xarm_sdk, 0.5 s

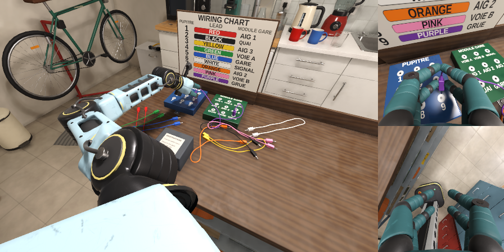R 396 -284 195, 0 0 -100, -23 -97 0, 25, tips 19 -20 131, 19 20 131, -19 20 131, -19 -20 131. L 396 708 96, 74 30 -60, 38 -93 0, 0, tips 18 5 131, 19 -7 131, -19 -11 131, -19 13 131. Base. Head 66 44. Camera 85 77 531, 29 66 -69, 92 -40 0
right.set_servo_cartesian([396.0, -284.5, 195.3, -180.0, 0.0, -13.2])
right.set_gripper_position(187)
right.move_thumb(18.5, -20.4, 130.9)
right.move_index(18.6, 20.3, 130.7)
right.move_middle(-18.6, 20.4, 130.9)
right.move_ring(-18.6, -20.4, 130.9)
left.set_servo_cartesian([396.2, 708.5, 95.9, 180.0, -53.1, 22.2])
left.set_gripper_position(0)
left.move_thumb(18.3, 5.1, 130.7)
left.move_index(18.6, -7.1, 131.3)
left.move_middle(-18.6, -11.0, 131.1)
left.move_ring(-18.6, 13.1, 131.0)
base.move(0.0, 0.0, 0.0)
head.move(66.2, 43.5)

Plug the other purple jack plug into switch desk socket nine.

right.set_servo_cartesian([396.0, -284.3, 195.2, -180.0, 0.0, -13.2])
right.set_gripper_position(186)
right.move_thumb(18.5, -20.9, 130.7)
right.move_index(18.6, 21.0, 130.5)
right.move_middle(-18.6, 20.8, 130.8)
right.move_ring(-18.6, -20.9, 130.8)
left.set_servo_cartesian([393.6, 707.7, 86.1, 180.1, -53.2, 22.2])
left.move_thumb(18.3, 2.7, 129.4)
left.move_index(18.6, -3.2, 129.3)
left.move_middle(-18.6, -5.4, 128.7)
left.move_ring(-18.6, 7.6, 129.4)
base.move(-0.1, 0.0, 0.0)
head.move(66.1, 43.5)
